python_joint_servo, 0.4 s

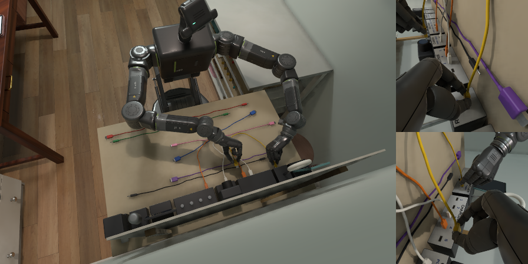R joints 105 19 -87 85 61 -38 -28, 680 70 87, 78 3 -63, -1 100 3, 3, tips 16 35 124, 16 61 126, 6 45 63, -10 43 56, -22 41 51. L joints 105 50 -95 69 134 -40 -116, 731 270 37, 77 -5 -64, 9 100 3, 0, tips 16 -37 124, 16 -56 126, 7 -45 63, -10 -43 56, -22 -42 51. Torso joints 131. Base. Camera 896 -228 997, -39 18 -90, 30 95 6
right.servo_j([1.837, 0.325, -1.511, 1.477, 1.057, -0.668, -0.489])
right.gripper.move(0.003)
right.move_thumb(0.016, 0.035, 0.124)
right.move_index(0.016, 0.061, 0.126)
right.move_middle(0.006, 0.045, 0.063)
right.move_ring(-0.010, 0.043, 0.056)
right.move_little(-0.022, 0.041, 0.051)
left.servo_j([1.837, 0.870, -1.652, 1.200, 2.333, -0.697, -2.031])
left.gripper.move(0.000)
left.move_thumb(0.016, -0.037, 0.124)
left.move_index(0.016, -0.056, 0.126)
left.move_middle(0.007, -0.045, 0.063)
left.move_ring(-0.010, -0.043, 0.056)
left.move_little(-0.022, -0.042, 0.051)
torso.move(0.131)
base.move(0.000, 0.000, 0.000)

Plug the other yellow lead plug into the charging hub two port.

right.servo_j([1.836, 0.323, -1.511, 1.472, 1.061, -0.666, -0.493])
right.gripper.move(0.000)
right.move_thumb(0.017, 0.044, 0.121)
right.move_index(0.017, 0.051, 0.122)
right.move_ring(-0.010, 0.043, 0.055)
left.servo_j([1.806, 0.854, -1.610, 1.152, 2.359, -0.726, -2.109])
left.gripper.move(0.001)
left.move_thumb(0.018, -0.066, 0.111)
left.move_index(0.022, -0.026, 0.111)
